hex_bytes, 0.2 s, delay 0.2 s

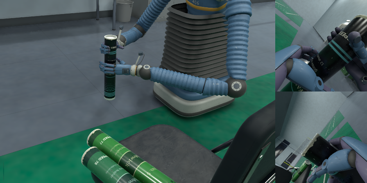R -88 557 1433, 38 -16 -91, -92 3 -39, 65, tips 11 2 144, 22 84 141, 6 80 141, -10 81 137. L -120 660 1470, -67 2 74, 74 2 67, 108, tips 15 20 141, 23 -103 142, 6 -103 142, -11 -103 137. Camera 1080, 3 50 86, 100 -7 0

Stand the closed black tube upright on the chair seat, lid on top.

8008007FF8008008009318008008008008008008008008008008008008008008018008008001AD7FE7E78008008388007FF8378007FF833801
